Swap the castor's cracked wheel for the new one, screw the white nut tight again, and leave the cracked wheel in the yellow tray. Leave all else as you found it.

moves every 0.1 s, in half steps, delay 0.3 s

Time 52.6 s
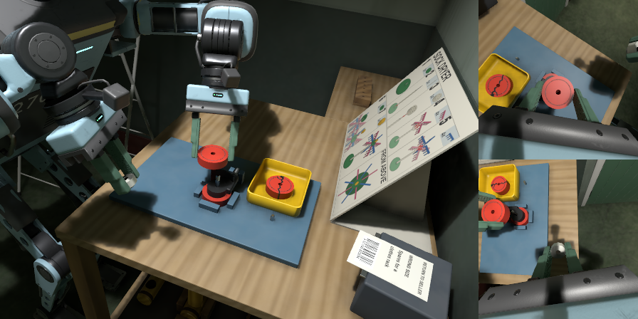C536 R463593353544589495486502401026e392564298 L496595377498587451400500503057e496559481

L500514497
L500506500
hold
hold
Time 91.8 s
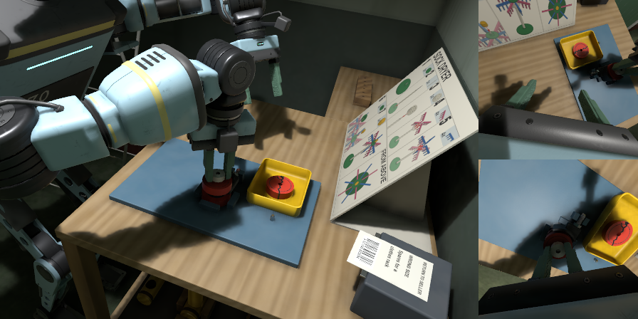C536 R498604376501600500595499531025e435565333 L520584423530587462421500439083e491552519

R499506501500512500500
R499506501500510500500
R500508500501508501500
R500508500501508501500
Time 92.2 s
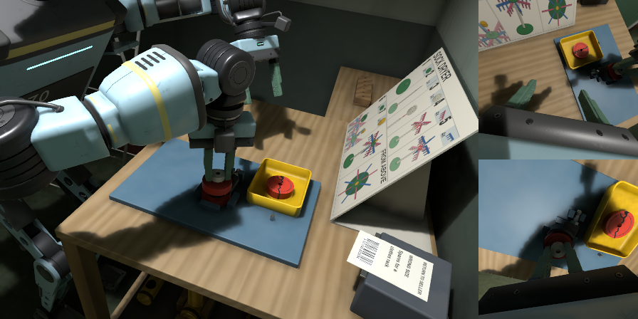C536 R498604376501600500598499518025e435565333 L520584423530587462421500439083e491552519

R500506500499508501500
R499506501499508501500
R499508501500508500500
R500508500500508500500
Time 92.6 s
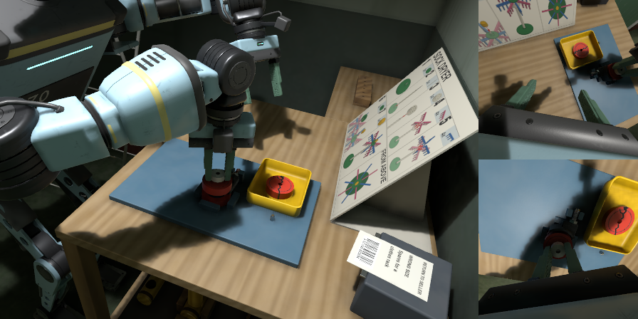C536 R498604376501600500599499513025e435565333 L520584423530587462421500439083e491552519

R500508500501510501500
R500500500500498500500
hold
hold
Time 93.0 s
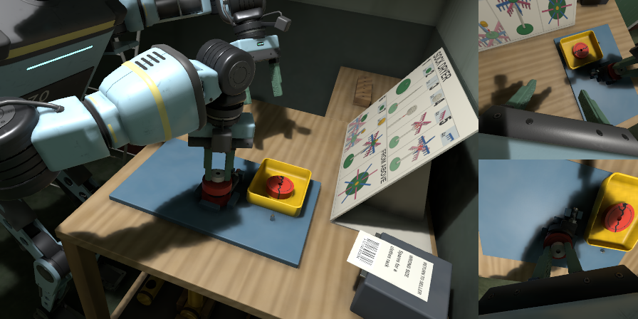C536 R498604376501600500600499508025e435565333 L520584423530587462421500439083e491552519

hold
hold
R500500500500500500517
hold
hold
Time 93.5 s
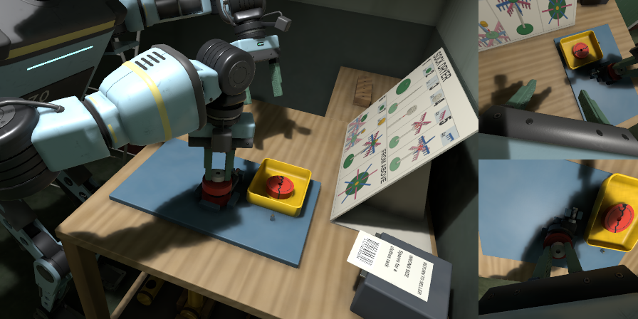C536 R498604376501600500600499509025e435565333 L521584423530587462421500439083e491552519

hold
R500494500
R499478499
R493462493497496497506e490470490
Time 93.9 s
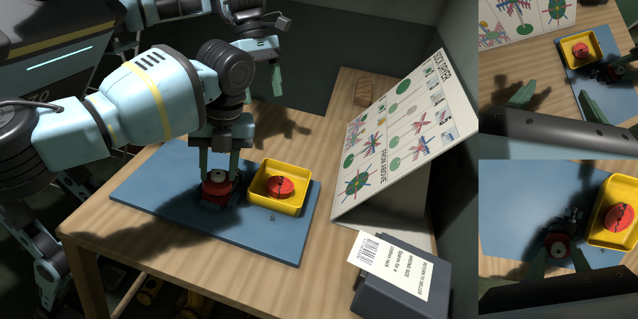C536 R498604376501600500600499508042e435565333 L521584423530587462421500439083e491552519

R478456477496490490500
R464458460493484484506
R455468447492480480500
R449474444492480480505
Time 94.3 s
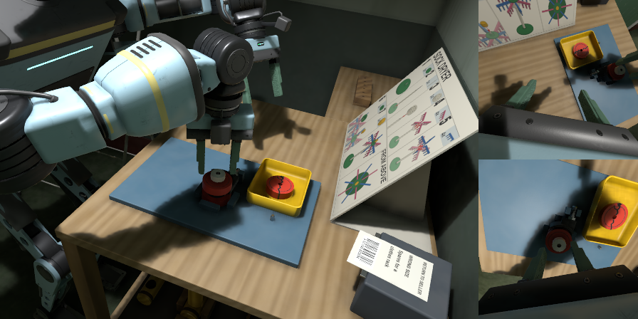C536 R497599375503600499599497511048e435562333 L521584423530587462421500439083e491552519

R446476441492478480500
R445476442491478479505
R446476444492478477500
R449476444491478479505
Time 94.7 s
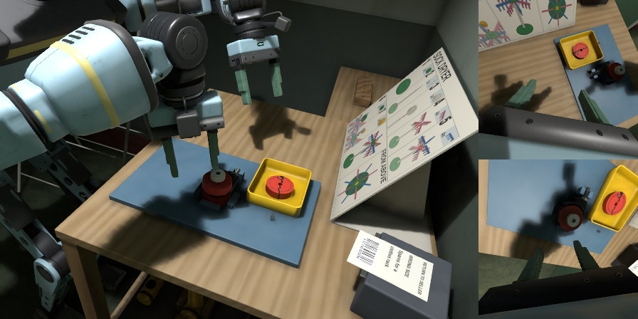C536 R486592364518598494595484525058e423559319 L521584423530587462421500439083e491552519

R450478445491478479500
R454480452493480481500
R464484462495486486500
R478490477495492491500
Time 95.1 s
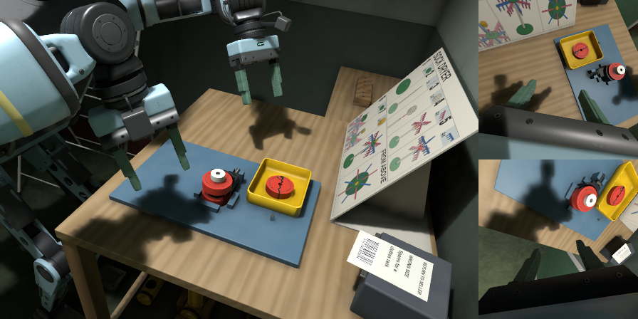C536 R475587351536593492586470542068e406559305 L521584423530587461421500439083e491552519

R490496490497496497500
hold
hold
hold
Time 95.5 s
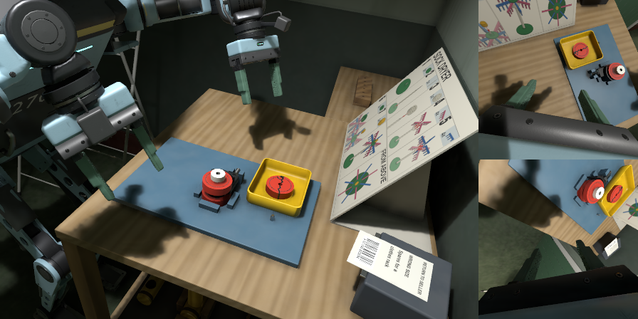C536 R468584345546589492578464552068e392561298 L520584423530587462421500439083e491552519

hold
hold
hold
hold
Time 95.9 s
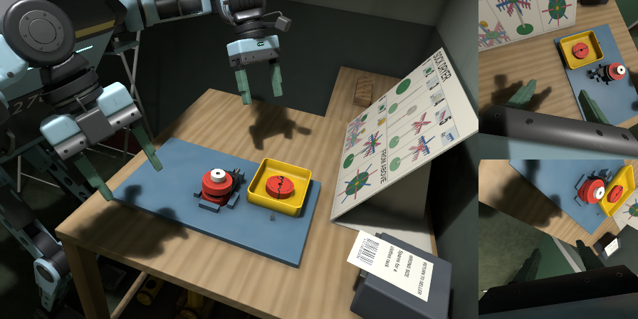C536 R468584345545589492578465552068e391561298 L521584423530587462421500439083e491552519

hold
hold
hold
hold
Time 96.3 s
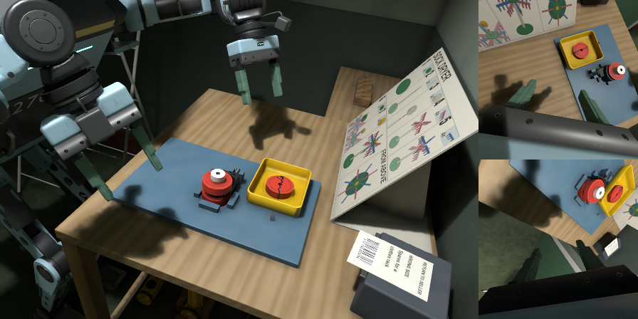C536 R468584345545589492578465551068e391561298 L521584423530587462421500439083e491552519

done
